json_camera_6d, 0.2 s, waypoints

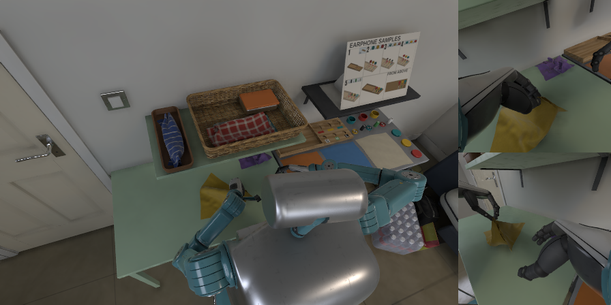R 262 146 1100, -59 75 30, -66 -66 37, 69, tips 15 4 124, 21 89 126, 4 89 125. L 62 175 1039, 34 39 85, 33 80 -50, 0, tips 13 -45 121, 20 -56 124, 4 -55 123. Base. Camera 1095, 6 -58 -81
{"right": {"position": [0.262, 0.146, 1.100], "rotation": [-0.474, -0.022, -0.880, -0.657, -0.657, 0.369], "gripper": 0.069, "thumb": [0.015, 0.004, 0.124], "index": [0.021, 0.089, 0.126], "middle": [0.004, 0.089, 0.125]}, "left": {"position": [0.062, 0.175, 1.039], "rotation": [0.881, -0.450, -0.148, 0.326, 0.803, -0.499], "gripper": 0.000, "thumb": [0.013, -0.045, 0.121], "index": [0.020, -0.056, 0.124], "middle": [0.004, -0.055, 0.123]}, "base": [0.000, 0.000, 0.000]}

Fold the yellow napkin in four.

{"right": {"position": [0.262, 0.146, 1.100], "rotation": [-0.473, -0.028, -0.880, -0.657, -0.655, 0.374], "gripper": 0.070, "thumb": [0.015, 0.004, 0.124], "index": [0.021, 0.088, 0.126], "middle": [0.004, 0.089, 0.125]}, "left": {"position": [0.066, 0.178, 1.027], "rotation": [0.871, -0.461, -0.171, 0.327, 0.802, -0.500], "gripper": 0.000, "thumb": [0.018, -0.066, 0.110], "index": [0.020, -0.038, 0.116], "middle": [0.004, -0.049, 0.121]}, "base": [0.000, 0.000, 0.000]}
